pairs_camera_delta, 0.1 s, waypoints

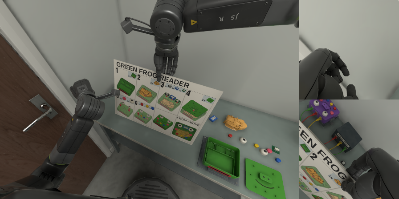R 37 -83 460, -4 81 58, 18 -57 80, 0, tips 16 41 124, 21 53 125, 5 51 124, -12 48 122, -27 51 108. L -291 -35 585, -32 18 93, 46 89 -2, 9, tips 18 -30 107, 18 -64 108, 7 -43 74, -10 -40 66, -21 -39 60. Base. Head 6 49. Camera 668, 0 -66 -75

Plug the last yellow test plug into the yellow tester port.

R: position x=+0 y=+12 z=+29 rotation rx=+0.2 ry=+2.2 rz=+2.4 thumb thumb_x=+0 thumb_y=+32 thumb_z=-17 index index_x=-2 index_y=-23 index_z=-12 middle middle_x=+0 middle_y=-8 middle_z=-5 ring ring_x=+1 ring_y=-3 ring_z=-2 little little_x=+0 little_y=+0 little_z=+0 | L: position x=+1 y=+0 z=+0 rotation rx=-0.1 ry=-0.3 rz=-0.6 grip=+1 thumb thumb_x=+0 thumb_y=+1 thumb_z=+0 index index_x=+0 index_y=-1 index_z=+0 middle middle_x=+0 middle_y=+0 middle_z=-1 ring ring_x=+0 ring_y=+0 ring_z=+0 little little_x=+0 little_y=+0 little_z=+0 | base forward=+0 left=+0 turn_left=+0.0 | head pan=+0.9 tilt=+0.1
